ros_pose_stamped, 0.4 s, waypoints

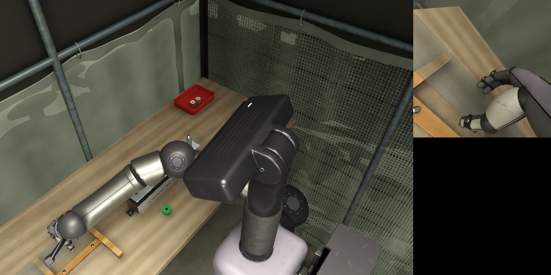R 540 193 45, 0 0 -100, 100 -1 0, 50, tips 13 9 105, 20 71 105, 5 71 105, -8 34 51. Base. Camera -101 347 977, 44 -55 -71, -79 -62 -1
pose: {position: {x: 0.5395, y: 0.1932, z: 0.0454}, orientation: {x: 0.710, y: 0.704, z: 0.000, w: 0.000}}
gripper: {position: 0.0495}
thumb: {thumb_x: 0.0127, thumb_y: 0.0085, thumb_z: 0.1046}
index: {index_x: 0.0201, index_y: 0.0706, index_z: 0.1054}
middle: {middle_x: 0.0048, middle_y: 0.0707, middle_z: 0.1050}
ring: {ring_x: -0.0080, ring_y: 0.0337, ring_z: 0.0511}
base: {forward: 0.0000, left: 0.0000, turn_left: 0.000}

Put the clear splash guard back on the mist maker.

pose: {position: {x: 0.5326, y: 0.1385, z: 0.1354}, orientation: {x: 0.710, y: 0.705, z: 0.001, w: 0.000}}
gripper: {position: 0.0348}
thumb: {thumb_x: 0.0160, thumb_y: 0.0494, thumb_z: 0.0914}
index: {index_x: 0.0181, index_y: 0.0506, index_z: 0.1023}
middle: {middle_x: 0.0044, middle_y: 0.0493, middle_z: 0.0994}
ring: {ring_x: -0.0080, ring_y: 0.0342, ring_z: 0.0485}
